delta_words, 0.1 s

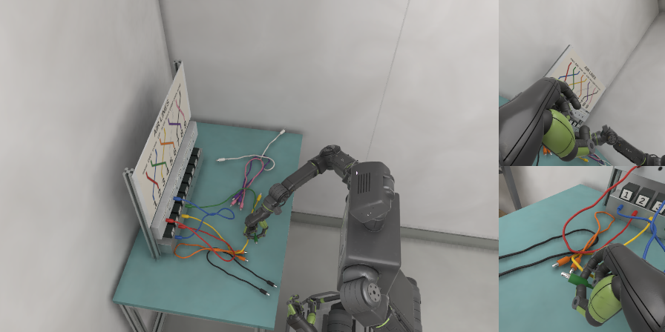R 0 1691 1015, 4 89 -46, -100 0 -10, 0, tips 18 36 106, 18 59 108, 7 44 64, -9 41 57, -21 40 52. L 155 1497 678, 10 -9 99, 87 49 -5, 17, tips 17 -25 106, 17 -69 108, 6 -44 75, -10 -40 66, -21 -39 59. Base. Camera 1746, -1 77 64, 100 2 0

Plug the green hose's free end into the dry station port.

R up 1 tipaway 0 close 1t504524482i505476482m500501499r499501499l500500499 L right 0 open 1t500500500i500500500m500500500l500500499 B500500500
